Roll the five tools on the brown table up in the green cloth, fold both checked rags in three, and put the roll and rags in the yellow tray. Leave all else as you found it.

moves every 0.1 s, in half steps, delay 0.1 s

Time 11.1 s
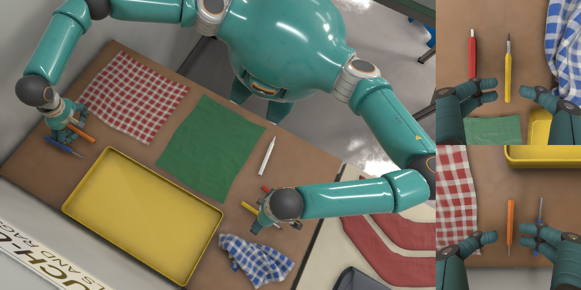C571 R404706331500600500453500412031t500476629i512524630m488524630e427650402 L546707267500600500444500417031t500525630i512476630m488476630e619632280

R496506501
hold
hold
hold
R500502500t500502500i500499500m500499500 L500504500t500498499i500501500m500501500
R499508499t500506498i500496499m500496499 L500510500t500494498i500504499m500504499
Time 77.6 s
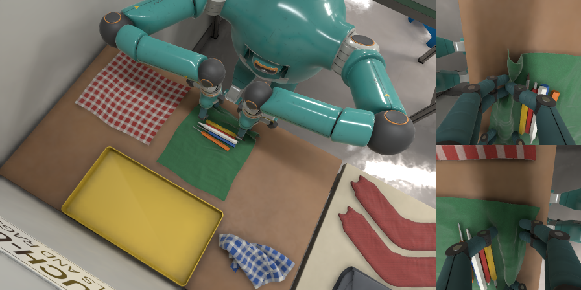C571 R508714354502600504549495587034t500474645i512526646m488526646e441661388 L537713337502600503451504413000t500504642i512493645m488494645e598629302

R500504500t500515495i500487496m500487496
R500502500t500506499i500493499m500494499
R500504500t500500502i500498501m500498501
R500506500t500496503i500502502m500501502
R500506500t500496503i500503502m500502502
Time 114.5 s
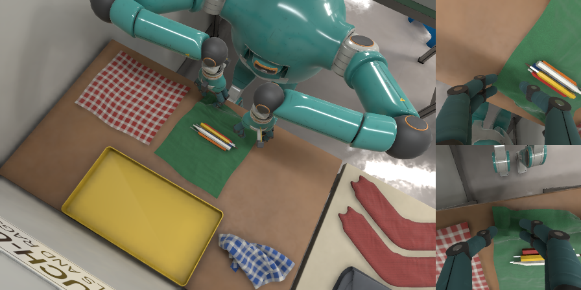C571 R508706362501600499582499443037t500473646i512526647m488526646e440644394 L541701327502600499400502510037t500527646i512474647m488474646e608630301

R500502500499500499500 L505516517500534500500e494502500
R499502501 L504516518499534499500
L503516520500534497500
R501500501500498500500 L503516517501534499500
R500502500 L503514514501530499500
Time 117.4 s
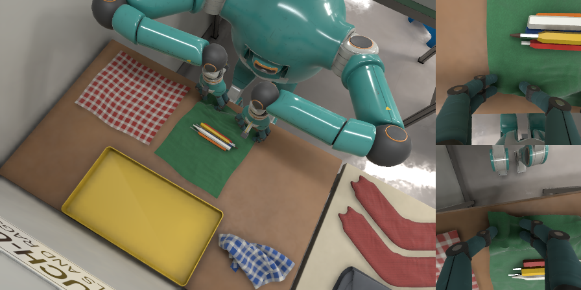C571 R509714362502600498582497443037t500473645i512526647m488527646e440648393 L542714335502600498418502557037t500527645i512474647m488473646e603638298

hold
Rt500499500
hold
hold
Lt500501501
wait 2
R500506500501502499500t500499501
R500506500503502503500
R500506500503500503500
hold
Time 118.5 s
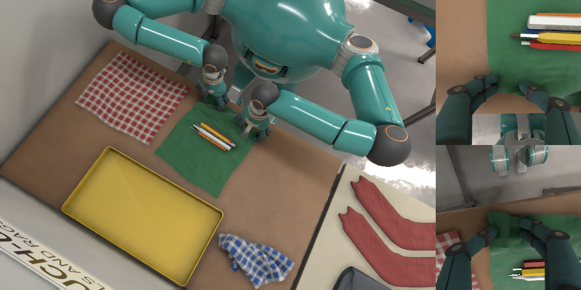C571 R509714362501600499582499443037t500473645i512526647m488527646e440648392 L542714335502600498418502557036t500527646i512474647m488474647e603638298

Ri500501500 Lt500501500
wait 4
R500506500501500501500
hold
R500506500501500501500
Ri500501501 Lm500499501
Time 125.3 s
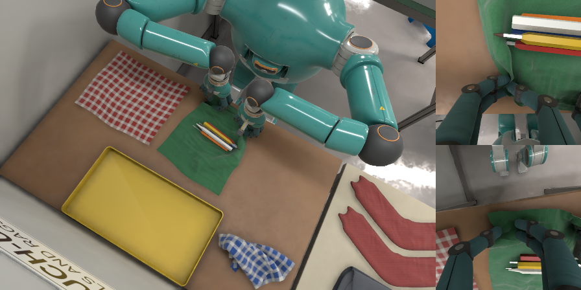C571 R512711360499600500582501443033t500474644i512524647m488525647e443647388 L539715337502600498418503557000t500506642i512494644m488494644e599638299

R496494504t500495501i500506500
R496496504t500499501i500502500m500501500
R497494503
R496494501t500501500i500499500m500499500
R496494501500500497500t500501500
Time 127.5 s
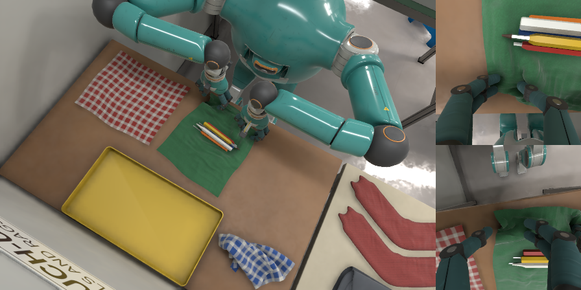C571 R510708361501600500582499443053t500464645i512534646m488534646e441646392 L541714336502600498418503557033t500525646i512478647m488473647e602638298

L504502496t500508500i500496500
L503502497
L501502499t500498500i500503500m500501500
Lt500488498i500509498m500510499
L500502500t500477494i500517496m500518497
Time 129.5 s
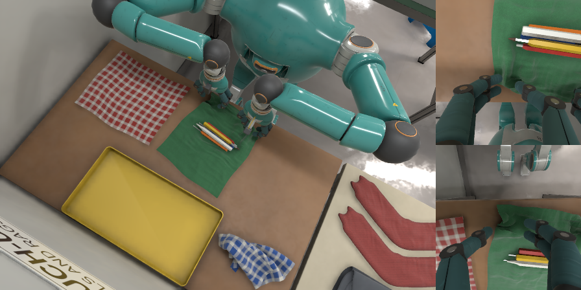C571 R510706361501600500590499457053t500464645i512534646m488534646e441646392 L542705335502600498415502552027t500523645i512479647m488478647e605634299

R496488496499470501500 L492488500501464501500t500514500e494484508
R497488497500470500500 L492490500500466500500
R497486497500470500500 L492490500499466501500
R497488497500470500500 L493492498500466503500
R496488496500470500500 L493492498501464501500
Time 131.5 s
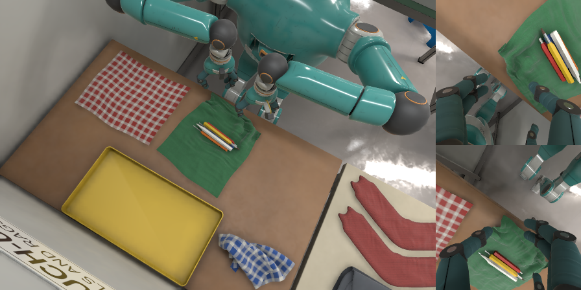C571 R514699373500600500598500518053t500464645i512534646m488534646e446644404 L544699349500600500402500481069t500544646i512458647m488458647e609628314

B447497499
R499500499 B454497500
B465498500
B481499500
hold
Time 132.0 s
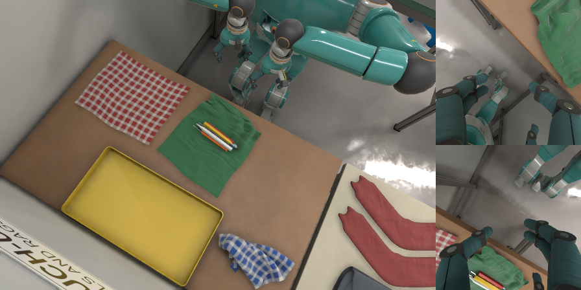C571 R526698396500600500598500518053t500464645i512534646m488534646e458644428 L555698372500600499402500481069t500544646i512458647m488458647e620628338

hold
hold
hold
hold
hold
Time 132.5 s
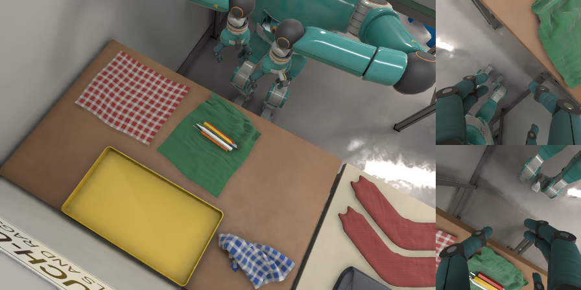C571 R525698395500600500598500518053t500464645i512534646m488534646e459644429 L555698372500600499402500481069t500544646i512458647m488458647e621628339

hold
R499500496499498501500 L499500499499498501500
R497502494497494506500 L496502496497494506500
R494504489493486510500 L492504491493486510500
R493504482490480513500 L487504487491482514500
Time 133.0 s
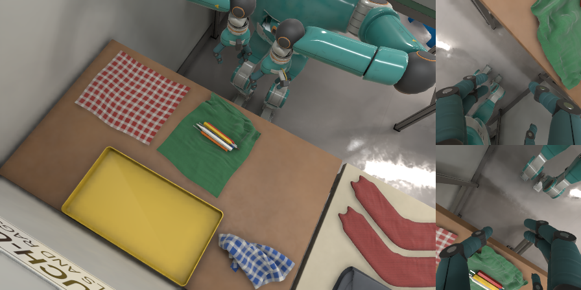C571 R525699394497600498598503521053t500464645i512534646m488534646e459644429 L554699371498600498402497478069t500544646i512458647m488458647e621628339

R490506476488476517500 L482504484488478517500
R488508473487474518500 L480506483487474518500
R488508473486472520500 L479508484487472521500
R486508474486472520500 L479508484487472521500
R488508473486472520500 L479508481486472520500
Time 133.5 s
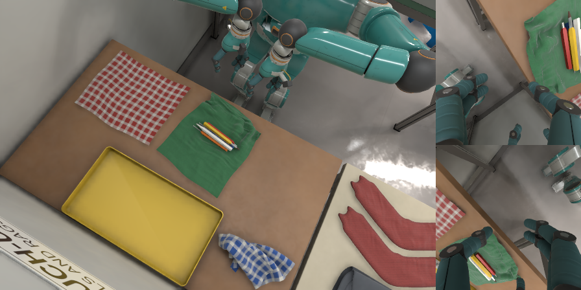C571 R521701387483597484588522542053t500464645i512534646m488534646e462644425 L549700366483597484412478458069t500544646i512458647m488458647e622627339

R488508473487472518500 L479508481486472520500
R488508473487474518500 L479508481487474521500e486494505
R486508474486474520500 L479508484487474521500
R486508474486472520500 L479508484486472520500
R486508474486472520500 L479508481487472518500
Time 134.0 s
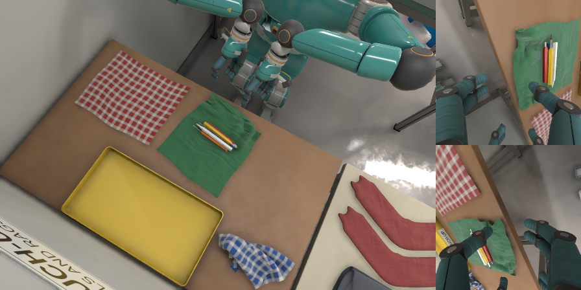C571 R518702379473590466569543558053t500464645i512534646m488534646e463645423 L543702361472590466431457442069t500544646i512458647m488458647e618626340

R488508473486472520500 L479508481488472520500
R488508473486472520500e494502506 L479508484487474521500
R488506476488476517500 L482508484487476518500
R489504480490480515500 L483506486489478514500
R493506487493486510500 L487504490493484510500
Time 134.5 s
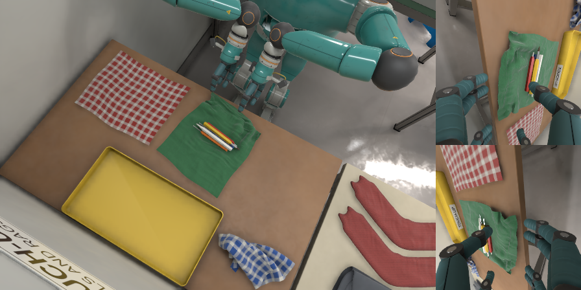C571 R514704372468580449544560566053t500464645i512534646m488534646e462647424 L537705356468580449455440434069t500544646i512458647m488458647e609628341

R494504491494490506500 L493502496496490507500
hold
L500502500
hold
hold
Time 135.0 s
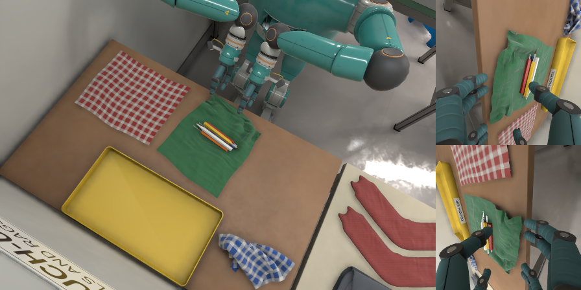C571 R513705370469577444538564567053t500464645i512534646m488534646e461648425 L536705355469577444462436433069t500544646i512458647m488458647e605630342

R501502499 L501502499
R503506497 L501506499
R504512496 L504514499e497504500
R506516494 L504520499e496506499
R507520493 L504524499e496512496
R509524494 L507528499e496514496
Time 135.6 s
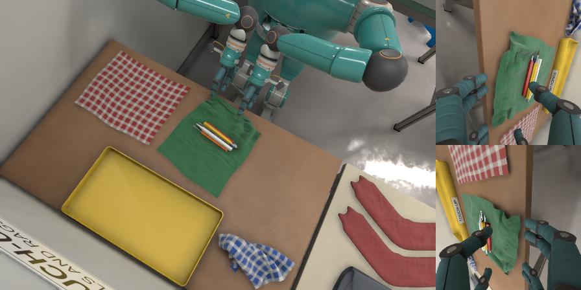C571 R514707370469577444538564567053t500464645i512534646m488534646e461649423 L537708354469577444462436433069t500544646i512458647m488458647e605631341

R509526494 L509528497
R509524492 L507528499
R509524492 L507528499
R506526494 L506528497
R503524497 L504526499
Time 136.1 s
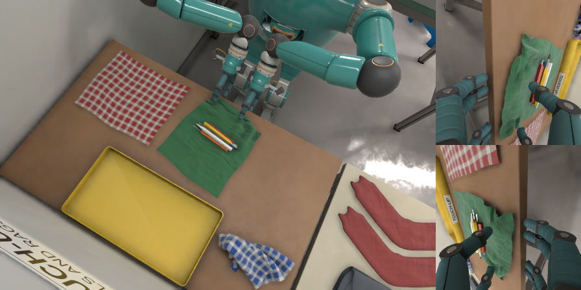C571 R516714368468577444538564567053t500464645i512534646m488534646e464654419 L539715354469577444462436433069t500544646i512458647m488458647e604635340

R501520499 L500522500
R500514500 L500516500
R500508500 L500512500
R500504500 L500504500499500501500
hold
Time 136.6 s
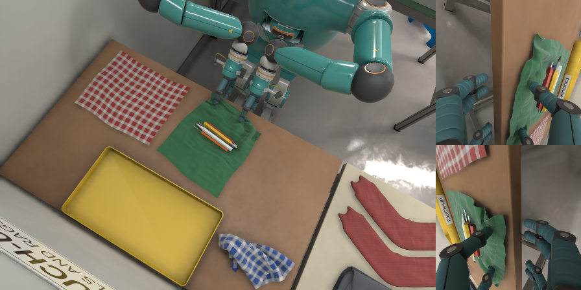C571 R516718367468577444538564567053t500464645i512534646m488534646e464657418 L539721354469577444462436433069t500544646i512458647m488458647e603639339

hold
hold
L500502500
hold
R500502500 L500504500
hold
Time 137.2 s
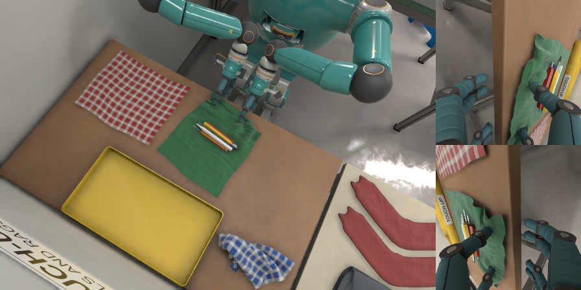C571 R516719367468577444538564567053t500464645i512534646m488534646e464658418 L539721354468576444463435433069t500544646i512458647m488458647e602640339

L500504500
L500504500
R500502500 L500504500
L500504500
L500504500
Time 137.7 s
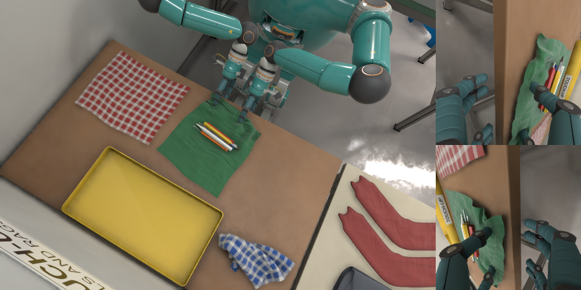C571 R516719367468577444538564567053t500464645i512534646m488534646e464658418 L539722354468576444463435433069t500544646i512458647m488458647e602641338

R500502500 L500504500
hold
L500504500
hold
R500502500
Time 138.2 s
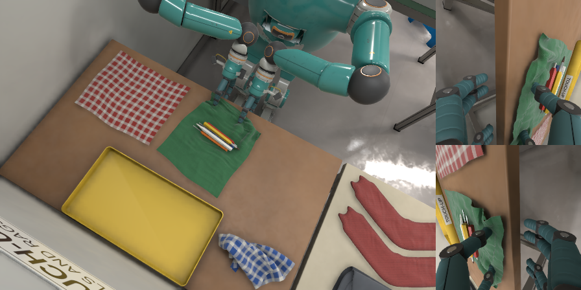C571 R516720367468577444538564567053t500464645i512534646m488534646e464658418 L539723354468576444463435434070t500545646i512458647m488458647e602641338

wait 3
Lt500498500
R500502500
hold
R500504500
hold
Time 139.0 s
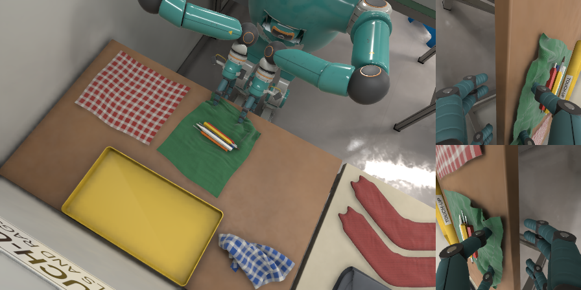C571 R516720367468577444538564567053t500464645i512534646m488534646e464659418 L539723354468576444463435434070t500545646i512458647m488458647e602641338

Lt500497500
hold
Rt500501500
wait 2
Rt500502500i500499500m500499500 L501500501501500499500i500502500m500502500
R501500501t500507499i500495499m500495499 L503496503503500497500t500490499i500507499m500507499
R501498501t500502500i500498500m500498500 L501496504t500495500i500505500m500505500
R503498503t500511498i500492499m500493499 L501496504t500495500i500505500m500505500
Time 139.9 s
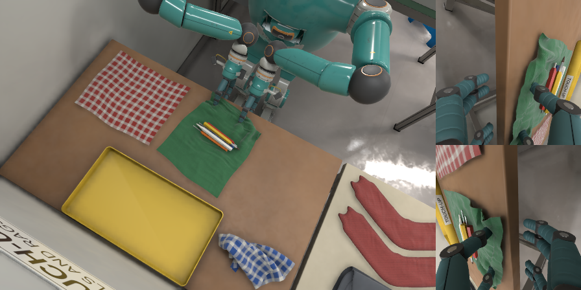C571 R517720367468577444538564567049t500466645i512532646m488532646e464659417 L539722354469577444462436433063t500541645i512461646m488461646e602641338

Rt500503501i500498501m500498501 L501498504t500496500
R501498501t500506499i500496500m500496500 L503498503t500488498i500508499m500508499
R501498504t500515496i500490498m500489498 L503498503t500495500i500504500m500503500
Rt500502500i500499500m500499500 L503496503t500495500i500505500m500505500
R500500503t500507499i500495499m500495499 L501498504t500495500i500503500m500503500
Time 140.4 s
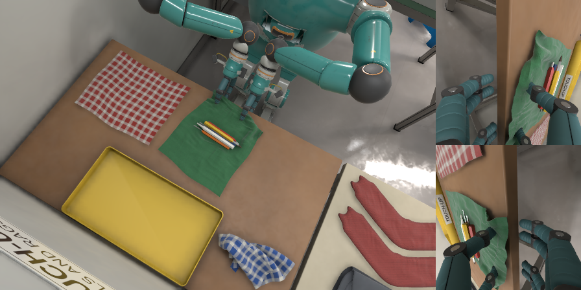C571 R517719368468576444538565566033t500474644i512524645m488524645e464658417 L540721355469577444462436433051t500535645i512468646m488468646e602640339

R500500503t500497501i500502501m500503501 L501498504t500486498i500509499m500510499
R501500501t500504500i500497500m500497500 L501498504t500495500i500503500m500503500
R501500501t500501501i500499501m500499501 L504498504t500497500i500502500m500502500
R501498501t500504500i500498500m500498500 L504498504t500487497i500509498m500508498
R500498503t500513496i500491498m500491498 L503498503t500496501i500504501m500504501
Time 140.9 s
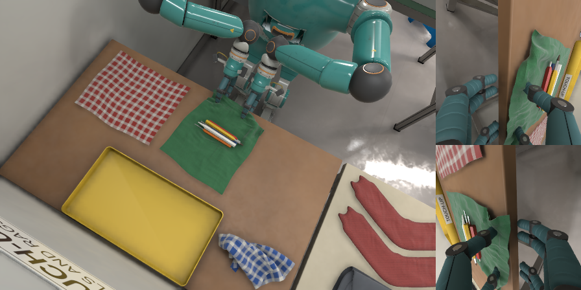C571 R518719369468577444538564567032t500474645i512523646m488523646e464658417 L541720356469577444462436433040t500530645i512473646m488473646e602640339

R500498503t500501500i500499500m500499500 L501498504t500496501
R501498504t500508498i500494499m500494499 L501498504t500495499i500502500m500502500
Rt500499502i500501502m500501502 L501498501t500482495i500511497m500511497
R501498501t500504499i500498500m500498500 L503496503t500494500i500504500m500504500
R503500503t500513495i500490497m500491497 L503498506t500499500i500500501m500500501
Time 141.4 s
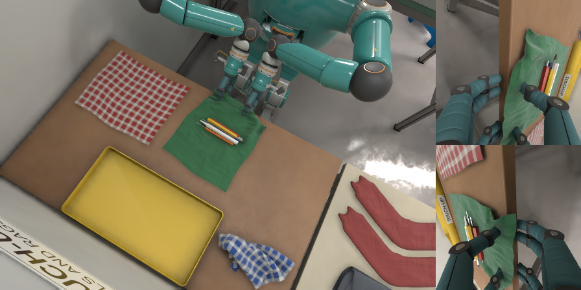C571 R518718370468577444538564567022t500479645i512518646m488518646e464658417 L541719357469577444462436433021t500521644i512483645m488482645e602639339

R501498501t500503501i500498501m500498501 L501500504t500498500i500501501m500501501
R501498501t500498502i500500501 L503498503t500495498i500503499m500503499
R500500503t500505499i500496499m500496499 Lt500498501i500502501m500502501
Rt500518492i500485494m500485494 L501498501t500497500i500502500m500502500
Lt500487495i500510497m500510497
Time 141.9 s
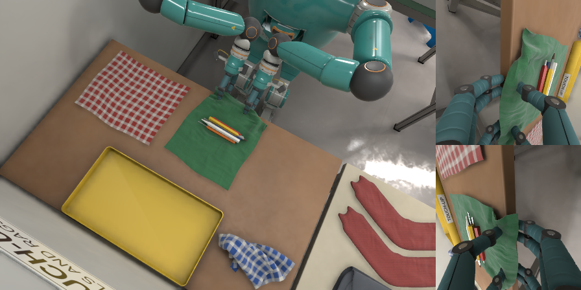C571 R518717370468577444538564567012t500484644i512512645m488513645e465657417 L542718358469577444462436433018t500519645i512484646m488484646e602639339

Rt500511496i500493498m500493498 Lt500477490i500518493m500518493
Rt500502500i500498500m500499500 Lt500483493i500513495m500514495
Rt500497503i500502502m500503502 Lt500492498i500506499m500506499
Rt500496503i500503502 Lt500500501i500501501m500501501
Lt500504503i500498502m500498502
Rt500496503m500502501
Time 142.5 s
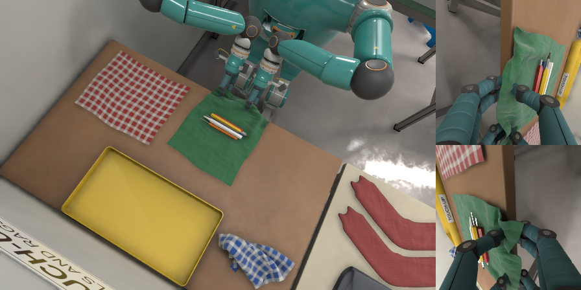C571 R519717371469576444538564567000t500492641i512507644m488508644e465657417 L542717359469577444462436433000t500507641i512494644m488494644e602638339

Rt500496502i500502501m500502501
Rt500497502 Li500498501m500498501
Rt500498501 Lt500502502
Ri500501501m500501501 Li500498501m500498501
Rt500499501 Lt500502501
Rm500501501
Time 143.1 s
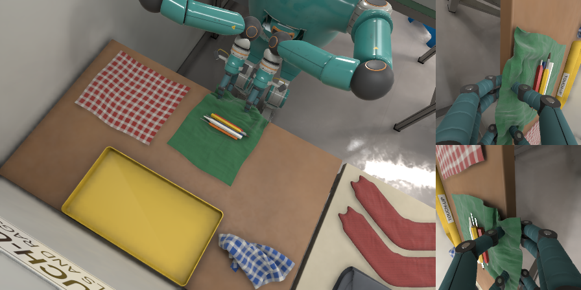C571 R518717370468576444538564567006t500487644i512510646m488510646e465657417 L542718359469577444462436433004t500512644i512491645m488491645e602638339

hold
hold
R501502501 L500504500500500500500t500500501
R501498501t500502500 L501502501t500499501i500499501m500498501
R501498501t500505499i500497499m500497499 L501500501t500496499i500502499m500503499
R500498503t500510496i500492497m500492497 L501500501t500495498i500504499m500504499
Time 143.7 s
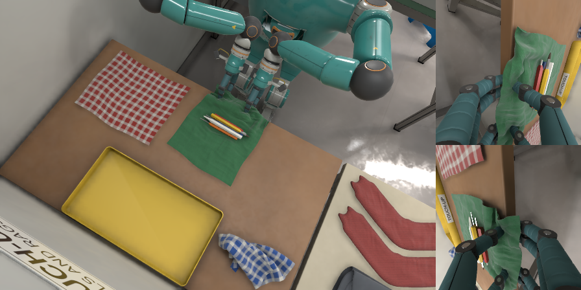C571 R519717371468577444538564567008t500486645i512511646m488512646e465657417 L542718359469577444462436433007t500514645i512490646m488490646e602638339

Rt500517492i500486494m500486494 L501500501t500494497i500505498m500506498
R501500501t500523487i500482491m500482491 L501498501t500494498i500504499
Rm500485493 Lt500494498i500504499m500504499
Rt500517490i500487493m500487494 L500500500t500495498m500503499
Rt500518490i500486493m500487494 Lt500494498i500504499m500504499
Li500504498m500505498
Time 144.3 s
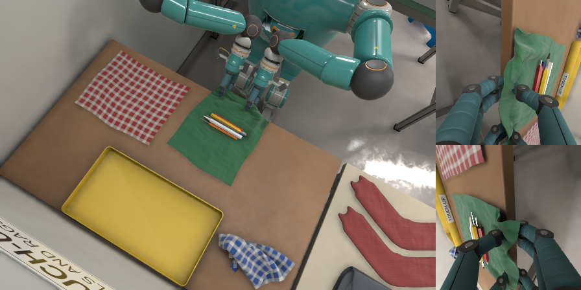C571 R519716371468577444538564567000t500493643i512503644m488504644e465657417 L542717359469577444462436433000t500508643i512496645m488496645e602638339

Rt500519489m500486493 Lt500493497i500505498
Lt500497500i500501500m500502500
Ri500486493 Lt500499500i500500501m500500501
Lm500501500
Li500501500
Lt500497499i500502499m500503499
Lt500498499m500502499
R500500500
R500498500503500500500 L499498499t500498500
R499492499504500499500 L499494499504500499500
R499488499503500497500 L499490499506500497500e511486500
R499486499504500496500 L499486499506500497500e513482502
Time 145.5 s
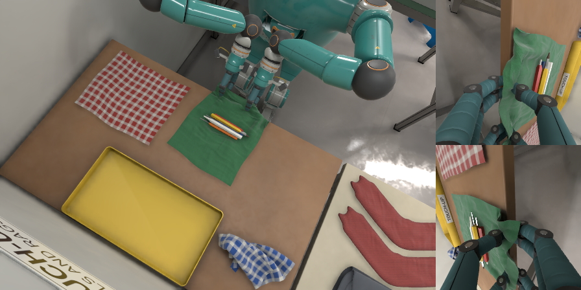C571 R519715371469578446538563568000t500493643i512503644m488504644e465656417 L542716359469578446462438432000t500508644i512495645m488495645e602637339

R499486499506500497500 L497484497506500497500t500497499e514486500
R499484496509500497500 L497484494507500496500e518488499
R497484494510500496500 L499486493509500494500i500503499m500503499e518488499
R496484496509500494500 L497486494509500494500t500496498i500504499m500504499
R497484494509500494500 L496484496509500494500t500495498
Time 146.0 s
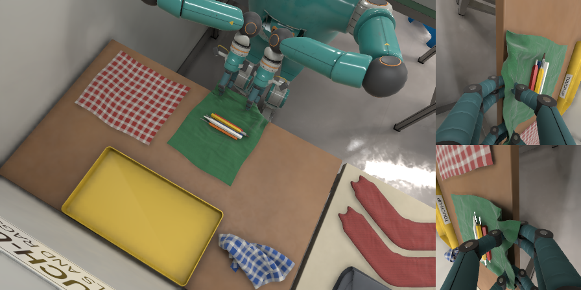C571 R518711370472583451540556572000t500493643i512503644m488504644e464652419 L542712358472583451459444428000t500507644i512495645m488495646e607633339

R497488494509500494500 L497486494507500496500t500494497i500505498m500506498
R497488494507500496500 L497488494506500497500t500493497i500505498
R499492496506500497500 L497492497506500497500t500492496i500506497m500507497
R497496497 Lt500491496i500507497m500507497
Lm500508497
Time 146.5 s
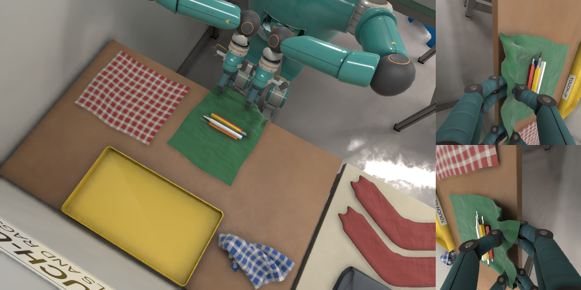C571 R518708369475587457543550575000t500493643i512503644m488504644e463650421 L541709357475586456458450425000t500507644i512496645m488496646e610632339

L500500500t500490495i500508497m500509496
Lt500489495
Lt500488494i500509496m500510495
Lt500487494
Lt500487493i500510495m500511495
R500498497501500499500 L500498497501500499500t500486493m500512495
R499496496503500497500 L499496496503500497500t500485492i500511494m500513494
R494490491507500496500 L494492491507500496500t500484492i500512494
R493486487510500496500 L492486489509500494500t500484491m500514493
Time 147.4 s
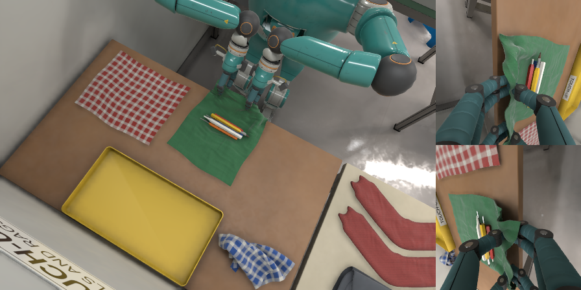C571 R517708369476587457543549576000t500493643i512503644m488504644e462649422 L541709357476587457457451424000t500506644i512497645m488497646e611631339

R492484483511500494500 L490482484511500494500t500483491i500513494
R490482484514500492500 L490480481513500493500t500482490i500513493m500515492
R489480483514500492500 L492482480514500492500i500514493
R489482480514500492500 L490482481514500492500t500481489m500516492
R489486480514500492500 L489484480514500492500t500480488i500515492m500517491e500496503
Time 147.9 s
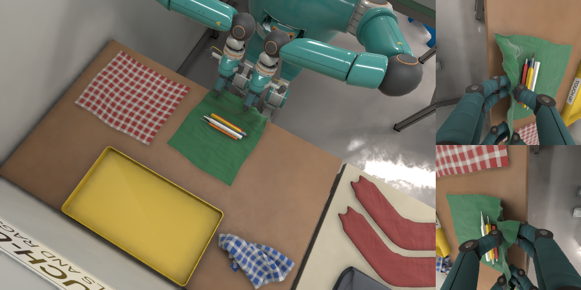C571 R515703365481593468546537581000t500493643i512503644m488504644e462647423 L538704353481593467454462419000t500506644i512498645m488497646e614631339

R489486480516500490500 L488486479516500490500t500479488
R488486479516500490500 L486486480516500490500t500479487i500516491m500517490
R488488479517500489500 L488488479519500490500t500478487m500518490
R488492476517500489500 L486490477519500490500
R488494476519498490500 L486492477519500490500
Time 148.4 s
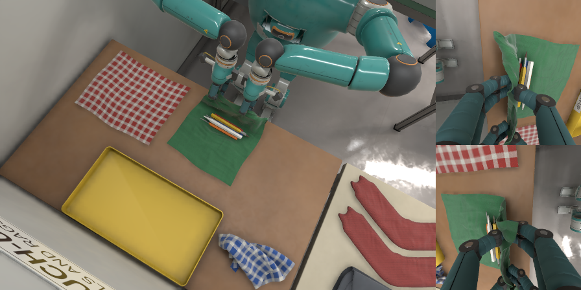C571 R512700360490598482548520585000t500493643i512503644m488503644e463647421 L535701347490598482452479415000t500506644i512498645m488497645e613632339

R486494477519500490500e514496483 L486494477517500489500
R488496476517500489500 L488498476517500489500
R486500477517500489500 L486500477517500489500
R486504477519500490500 L485502476519500490500
R486508477519500490500 L486506477519500490500
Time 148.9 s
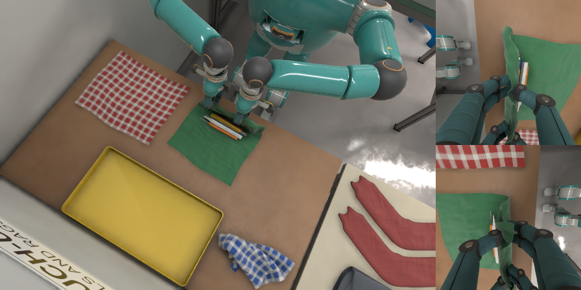C571 R509699353500600499549501587000t500493643i512503644m488503644e467648416 L532699341500600499451499413000t500506644i512498645m488498645e607636338

R489510477519500490500 L489510477517500489500
R489512477519500490500i500486493 L489512477517500489500
R488516479517500489500 L488514479517500489500
R490518481516500490500 L487518481516500490500
R490520484514500492500 L490520484516500490500
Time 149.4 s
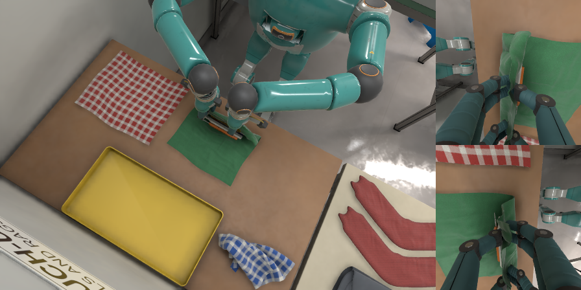C571 R506701348510598517548481585000t500494643i512503644m488503644e474652408 L529702336509598517452519415000t500506644i512498645m488498645e597643340

R494520489513500493500 L494520489513500493500
R497520494511500494500 L497520494510500493500
R499514499507500496500 L500514497506500494500
R499510499504500499500 L499508499503500497500
L499504499
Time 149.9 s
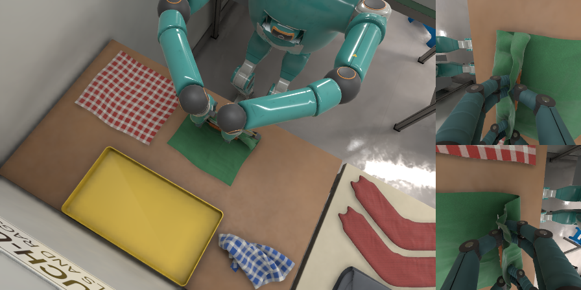C571 R504706346516595528547468583000t500494643i512503644m488503644e480657403 L527707333516595527453532417000t500506644i512498645m488498645e589649342

L500502500
R500500500500500500500
hold
hold
L500500500501500499500
hold
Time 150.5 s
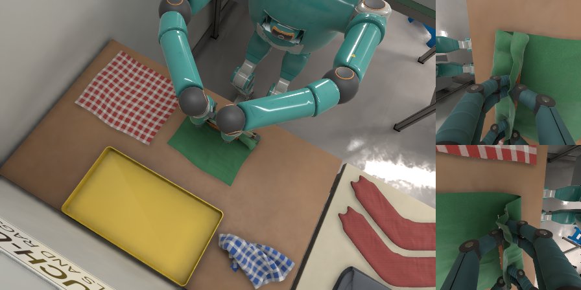C571 R504707345516595528547467582000t500494643i512503644m488503644e481657402 L527708333516595528453532418000t500506644i512498645m488498645e588650342

hold
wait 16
R499500499t500514492i500491495m500491495 L499500499499500501500t500484490i500511493m500512493
R497500497496500501500t500500499i500504500m500504500 L499500496497500503500t500499497i500496499m500497499
R497502494494500503500t500486502i500517502m500517502 L497502494496500504500t500514501i500482501m500483501
R496502493494500503500t500482503i500520503m500519503 L496502493496500504500t500519502i500479502m500479502
